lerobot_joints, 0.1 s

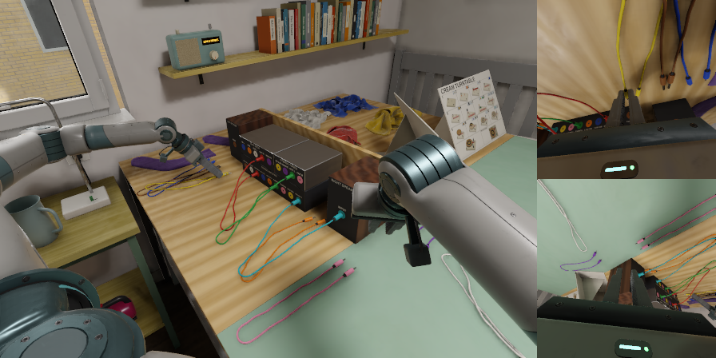R joints 75 76 -61 131 77 -74 35, 559 -352 202, 54 20 -82, -35 94 0, 21. L joints 75 52 -83 90 76 -51 8, 767 298 35, 49 -30 -82, 52 85 0, 10. Torso joints 667. Base. Camera 89 -425 595, 69 49 -53, 55 -83 -7
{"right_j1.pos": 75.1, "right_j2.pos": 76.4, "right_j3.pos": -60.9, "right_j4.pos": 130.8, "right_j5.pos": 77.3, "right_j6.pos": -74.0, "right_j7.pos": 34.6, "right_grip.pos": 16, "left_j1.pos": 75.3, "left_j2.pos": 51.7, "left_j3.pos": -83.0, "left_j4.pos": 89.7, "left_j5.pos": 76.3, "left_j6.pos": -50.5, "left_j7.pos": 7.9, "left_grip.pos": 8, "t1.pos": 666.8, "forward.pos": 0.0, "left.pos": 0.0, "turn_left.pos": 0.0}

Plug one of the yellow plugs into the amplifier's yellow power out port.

{"right_j1.pos": 75.2, "right_j2.pos": 76.4, "right_j3.pos": -60.9, "right_j4.pos": 130.9, "right_j5.pos": 77.3, "right_j6.pos": -74.0, "right_j7.pos": 34.7, "right_grip.pos": 16, "left_j1.pos": 79.0, "left_j2.pos": 57.0, "left_j3.pos": -81.9, "left_j4.pos": 96.5, "left_j5.pos": 78.9, "left_j6.pos": -54.9, "left_j7.pos": 9.0, "left_grip.pos": 0, "t1.pos": 666.5, "forward.pos": -0.1, "left.pos": 0.0, "turn_left.pos": 0.0}
